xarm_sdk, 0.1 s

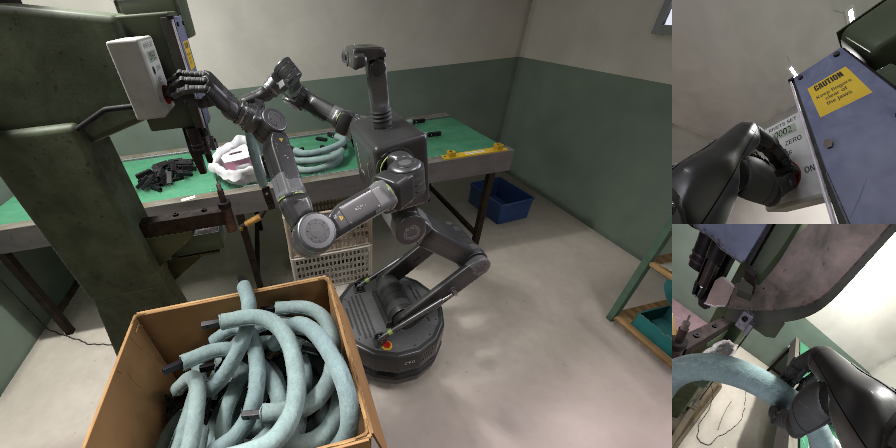R 470 -167 1159, 31 0 -95, 95 0 31, 26, tips 16 25 124, 21 65 125, 5 66 124, -12 67 121, -28 64 109. L 597 146 1348, 100 -3 0, 0 -20 -98, 6, tips 15 -36 123, 20 -56 124, 5 -59 124, -13 -58 122, -28 -58 109. Base. Camera 402 978 1494, -15 -81 -57, -97 22 -7
right.set_servo_cartesian([470.2, -166.8, 1159.2, 161.9, 0.0, 89.8])
right.set_gripper_position(227)
right.move_thumb(15.6, 24.9, 123.9)
right.move_index(20.5, 65.2, 125.1)
right.move_middle(4.7, 65.9, 124.2)
right.move_ring(-12.4, 66.7, 120.9)
right.move_little(-27.7, 64.5, 109.1)
left.set_servo_cartesian([597.1, 145.6, 1348.2, -89.9, -11.8, -91.7])
left.set_gripper_position(56)
left.move_thumb(14.8, -35.9, 123.3)
left.move_index(20.3, -55.9, 124.1)
left.move_middle(4.6, -58.6, 124.1)
left.move_ring(-13.2, -57.7, 122.2)
left.move_little(-27.8, -57.7, 109.3)
base.move(0.0, 0.0, 0.0)

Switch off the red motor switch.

right.set_servo_cartesian([469.9, -167.3, 1159.8, 161.9, 0.0, 89.8])
right.set_gripper_position(97)
right.move_thumb(16.3, 35.8, 121.9)
right.move_index(20.6, 59.3, 123.7)
right.move_middle(4.8, 63.6, 123.4)
right.move_ring(-12.4, 66.3, 121.5)
right.move_little(-27.7, 64.3, 109.1)
left.set_servo_cartesian([597.6, 145.5, 1348.9, -89.8, -39.6, -91.2])
left.set_gripper_position(0)
left.move_thumb(16.7, -48.9, 118.7)
left.move_index(20.3, -51.8, 122.5)
left.move_middle(4.7, -56.9, 123.2)
left.move_ring(-12.1, -53.9, 120.5)
left.move_little(-27.8, -57.6, 109.3)
